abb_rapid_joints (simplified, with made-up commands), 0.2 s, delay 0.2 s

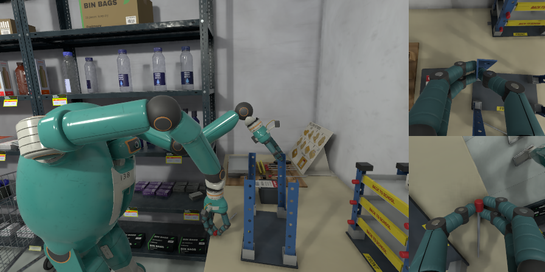R joints 113 22 -132 83 -55 35 85, 473 -37 18, 2 5 -100, -90 44 1, 7, tips 0 -10 144, 12 17 146, -12 11 146. L joints 78 -3 22 61 -12 -87 87, 724 106 255, 60 -8 -80, -14 -99 -1, 0, tips 0 6 144, 12 -6 145, -12 -6 146. Torso joints 480. Base. Camera 507 -781 539, -9 97 -21, 100 8 -3
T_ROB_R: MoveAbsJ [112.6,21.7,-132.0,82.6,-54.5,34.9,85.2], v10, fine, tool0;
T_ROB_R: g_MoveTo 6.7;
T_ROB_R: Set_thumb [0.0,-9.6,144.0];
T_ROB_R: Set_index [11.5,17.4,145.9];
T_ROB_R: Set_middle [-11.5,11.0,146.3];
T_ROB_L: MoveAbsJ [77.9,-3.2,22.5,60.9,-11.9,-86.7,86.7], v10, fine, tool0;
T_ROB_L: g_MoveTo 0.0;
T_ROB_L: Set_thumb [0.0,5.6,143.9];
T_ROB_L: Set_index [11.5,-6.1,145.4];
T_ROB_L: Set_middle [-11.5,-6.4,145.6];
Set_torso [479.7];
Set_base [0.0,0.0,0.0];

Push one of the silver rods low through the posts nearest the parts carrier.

T_ROB_R: MoveAbsJ [112.2,22.1,-130.8,80.2,-53.7,37.1,83.1], v50, fine, tool0;
T_ROB_R: g_MoveTo 0.3;
T_ROB_R: Set_thumb [0.0,-3.4,140.9];
T_ROB_R: Set_index [11.5,13.4,144.9];
T_ROB_R: Set_middle [-11.5,-0.4,142.3];
T_ROB_L: MoveAbsJ [77.3,-3.4,22.5,61.1,-11.9,-87.4,86.5], v50, fine, tool0;
T_ROB_L: Set_thumb [0.0,-16.8,129.5];
T_ROB_L: Set_index [11.5,11.9,135.6];
T_ROB_L: Set_middle [-11.5,12.3,135.7];
Set_base [0.1,0.1,0.0];
